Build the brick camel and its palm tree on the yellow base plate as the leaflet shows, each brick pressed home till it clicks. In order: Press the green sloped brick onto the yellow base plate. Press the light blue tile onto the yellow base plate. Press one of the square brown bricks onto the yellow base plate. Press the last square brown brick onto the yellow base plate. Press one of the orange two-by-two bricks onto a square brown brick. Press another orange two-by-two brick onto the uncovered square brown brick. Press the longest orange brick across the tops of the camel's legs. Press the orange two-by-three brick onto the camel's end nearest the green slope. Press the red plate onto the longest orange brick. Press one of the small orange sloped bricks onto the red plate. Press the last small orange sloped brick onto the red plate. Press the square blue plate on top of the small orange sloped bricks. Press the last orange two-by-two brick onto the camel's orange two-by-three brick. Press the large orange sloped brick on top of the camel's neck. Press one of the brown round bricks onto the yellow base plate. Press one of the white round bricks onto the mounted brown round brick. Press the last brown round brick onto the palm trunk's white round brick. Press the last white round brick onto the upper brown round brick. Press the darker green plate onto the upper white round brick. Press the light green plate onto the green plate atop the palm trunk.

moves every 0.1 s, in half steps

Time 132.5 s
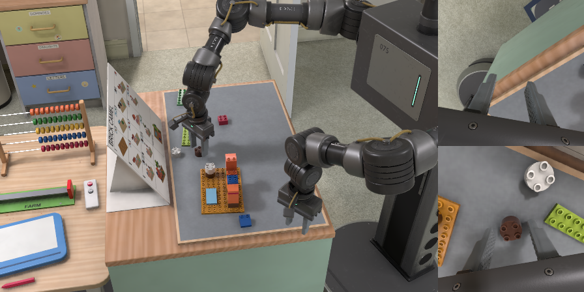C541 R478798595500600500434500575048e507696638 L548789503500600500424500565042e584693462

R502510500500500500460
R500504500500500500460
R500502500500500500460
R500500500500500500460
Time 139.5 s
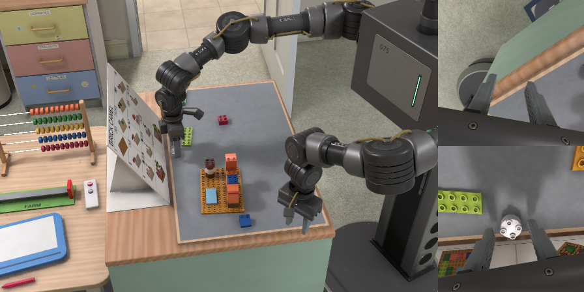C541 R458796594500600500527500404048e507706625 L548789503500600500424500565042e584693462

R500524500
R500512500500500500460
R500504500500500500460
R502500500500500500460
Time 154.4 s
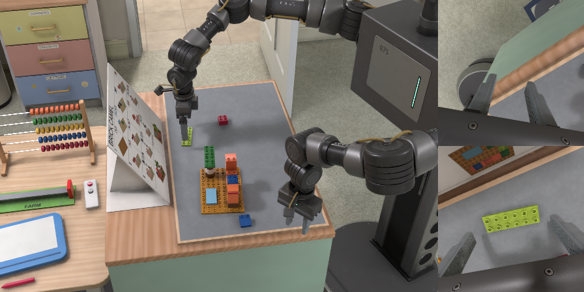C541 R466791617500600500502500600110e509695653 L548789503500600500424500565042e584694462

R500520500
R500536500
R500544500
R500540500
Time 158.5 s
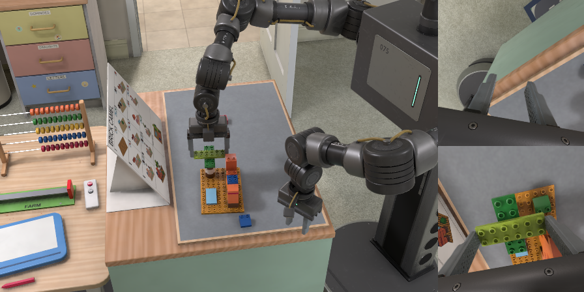C541 R487778568500600500600500504095e508685620 L548789503500600500424500565042e584693462

R500514500
R500514500
R500512500
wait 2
R500508500
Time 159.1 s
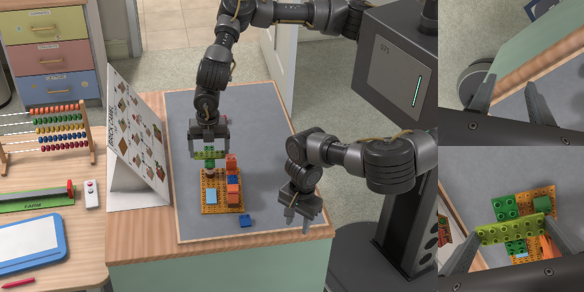C541 R487778568500600500600500504095e508685620 L548789503500600500424500565042e584694462

R500502500
R500500500
R500500500500500500511
hold
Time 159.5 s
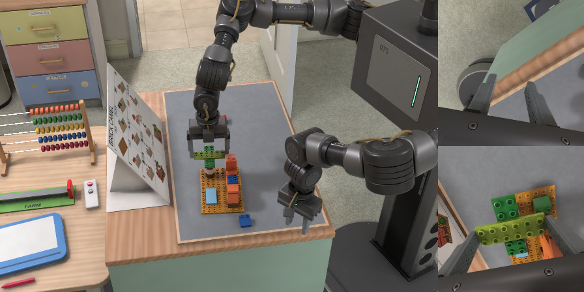C541 R487778568500600500600500504104e508685620 L548789503500600500424500565042e584694462

hold
R500498502
R500494502
R500472500
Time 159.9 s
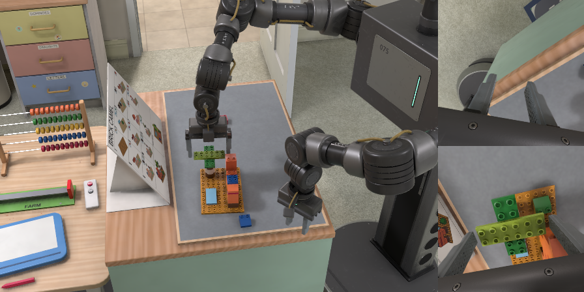C541 R487778568500600500600500504106e508685620 L548789503500600500424500565042e584694462

R501448506
R506426535e508444541
R513422573
R520432610
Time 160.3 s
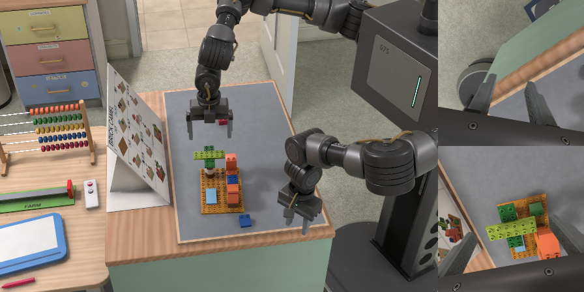C541 R489764577499600500600501504106e510676628 L548789503500600500424500565042e584693462

R523452630
R522466633
R520474619e526486615
R516482591e526482582
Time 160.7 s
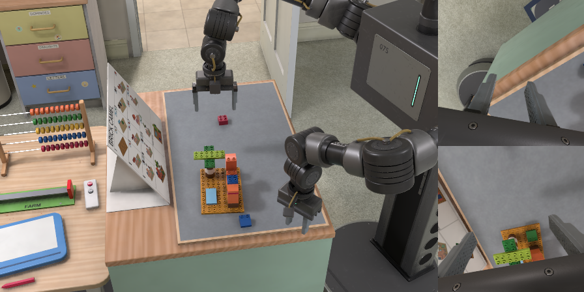C541 R492757601499600499600501504106e513671654 L548789503500600500424500565042e584693462

R511488563e523478552
R506496532e514486523
R503498512
hold
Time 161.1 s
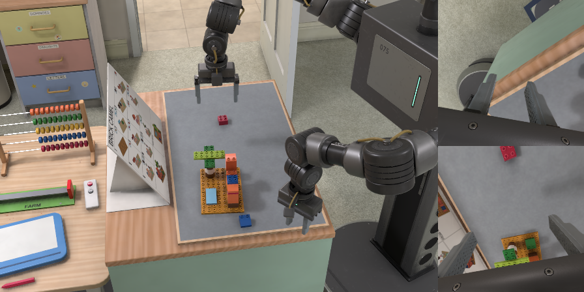C541 R494756607500600500600500504106e517669661 L548789503500600500424500565042e584694462

hold
hold
hold
hold
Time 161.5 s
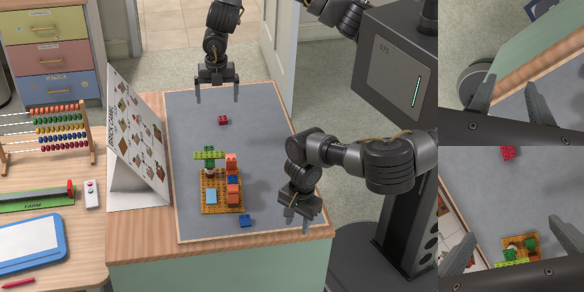C541 R494756607500600500600500504106e517668661 L548789503500600500424500565042e584694462

hold
hold
hold
hold
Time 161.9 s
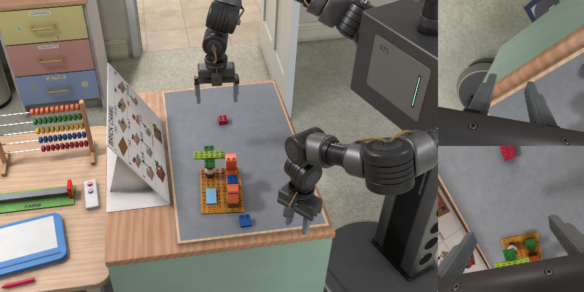C541 R494756607500600500600500504106e517669661 L548789503500600500424500565042e584694462

done
